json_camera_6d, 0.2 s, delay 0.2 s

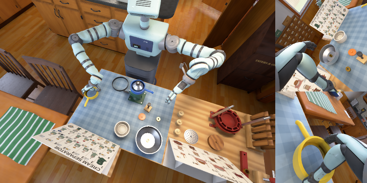R -389 7 1018, -3 46 89, -98 15 -11, 81, tips 13 -22 97, 18 96 99, 4 96 103. L 210 19 711, -3 47 88, 69 -63 36, 81, tips 13 30 90, 18 -108 91, 4 -109 93. Base. Camera 970, 3 -47 -88
{"right": {"position": [-0.389, 0.007, 1.018], "rotation": [0.185, 0.873, -0.451, -0.982, 0.151, -0.112], "gripper": 0.081, "thumb": [0.013, -0.022, 0.097], "index": [0.018, 0.096, 0.099], "middle": [0.004, 0.096, 0.103]}, "left": {"position": [0.210, 0.019, 0.711], "rotation": [-0.727, -0.618, 0.299, 0.685, -0.633, 0.359], "gripper": 0.081, "thumb": [0.013, 0.030, 0.090], "index": [0.018, -0.108, 0.091], "middle": [0.004, -0.109, 0.093]}, "base": [0.000, 0.000, 0.000]}

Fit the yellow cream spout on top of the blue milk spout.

{"right": {"position": [-0.392, 0.006, 1.019], "rotation": [0.185, 0.873, -0.452, -0.982, 0.151, -0.110], "gripper": 0.080, "thumb": [0.011, -0.011, 0.101], "index": [0.017, 0.078, 0.104], "middle": [0.005, 0.076, 0.106]}, "left": {"position": [0.207, 0.017, 0.711], "rotation": [-0.727, -0.617, 0.302, 0.686, -0.633, 0.359], "gripper": 0.081, "thumb": [0.013, 0.030, 0.090], "index": [0.018, -0.109, 0.091], "middle": [0.004, -0.109, 0.093]}, "base": [0.000, 0.000, 0.000]}
